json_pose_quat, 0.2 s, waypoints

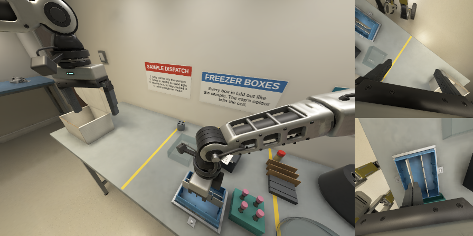R 321 -41 84, -1 -1 -100, 92 -39 0, 1. L 402 287 312, 0 0 -100, 0 100 0, 110. Base. Camera 128 11 481, 83 10 -55, 12 -99 0
{"right": {"position": [0.321, -0.041, 0.084], "rotation": [0.002, 0.834, 0.552, -0.005], "gripper": 0.001}, "left": {"position": [0.402, 0.287, 0.312], "rotation": [0.001, 0.000, 1.000, -0.001], "gripper": 0.110}, "base": [0.000, 0.000, 0.000]}

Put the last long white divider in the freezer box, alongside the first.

{"right": {"position": [0.320, -0.041, 0.079], "rotation": [0.002, 0.834, 0.552, -0.004], "gripper": 0.000}}
